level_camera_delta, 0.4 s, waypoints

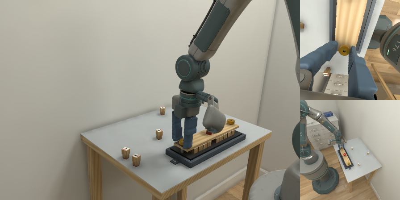R 125 431 803, -1 100 0, 57 0 -82, 35. Camera 494, 1 34 94, 100 -2 0

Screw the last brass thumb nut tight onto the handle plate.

R507500512501396500500
